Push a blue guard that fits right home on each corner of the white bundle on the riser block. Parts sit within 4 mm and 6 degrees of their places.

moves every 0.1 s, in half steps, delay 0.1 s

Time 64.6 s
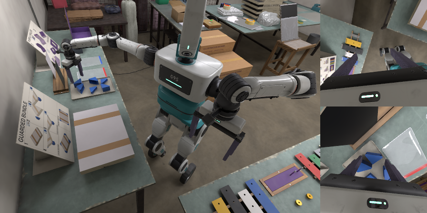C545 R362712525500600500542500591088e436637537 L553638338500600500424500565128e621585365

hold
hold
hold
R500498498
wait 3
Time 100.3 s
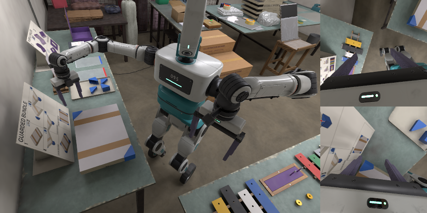C545 R386690445501600500570500571089e424631510 L553638338500600500424500565128e622585365

R467518574500534500500
R469524572502534502500
R471532568502534502500
R472542562500534500500
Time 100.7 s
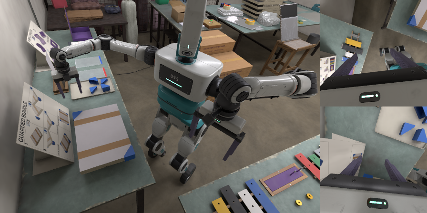C545 R379693462500600500587500550089e426633520 L553638338500600500424500565128e622585365

R477554550500532500500
R483560537500530500500
R490556523500526500500
R497546510500520502500
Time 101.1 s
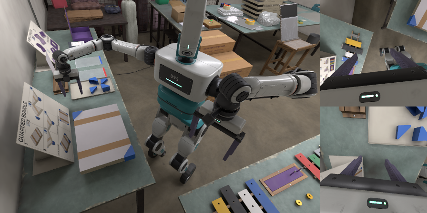C545 R374705474500600500596500526089e429636525 L553638338500600500424500565128e622585365

R498526504500510502500
hold
R500500500500500500500
hold
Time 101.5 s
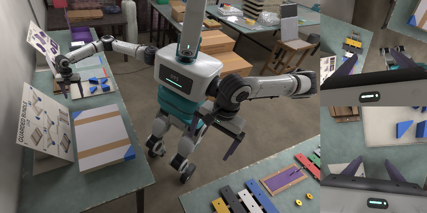C545 R373711475500600500599500517089e429637526 L553638338500600500424500565128e622585365

B500500499
B500500491
B500500475
L498500500 B500500458
R498502504 B500500446
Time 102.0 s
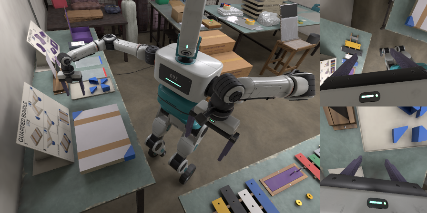C545 R374711484500600500599500512089e431637530 L546638338500600500428500569128e618585363

B500500439
R502500502 L498500500 B500500436
B500500438
R500500500 B500500447
